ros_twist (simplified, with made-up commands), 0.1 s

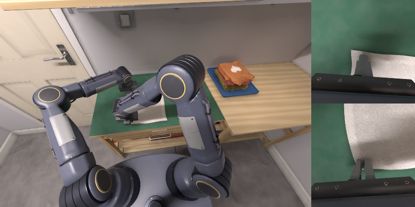R 386 106 817, 23 0 -97, 0 -100 -1, 8. L 605 103 822, 27 0 -96, 0 -100 0, 0. Base. Head -7 54. Camera 45 -7 1450, 58 -7 -81, -12 -99 0

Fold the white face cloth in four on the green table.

right_twist: {linear: {x: 0.000, y: 0.000, z: 0.000}, angular: {x: 0.00, y: 0.00, z: 0.00}}
right_gripper: {position: 0.005}
left_twist: {linear: {x: -0.002, y: 0.014, z: 0.010}, angular: {x: -0.12, y: 0.16, z: 0.05}}
left_gripper: {position: 0.027}
cmd_vel: {linear: {x: 0.000, y: 0.000}, angular: {z: 0.00}}
head: {pan: 0.00, tilt: 0.00}
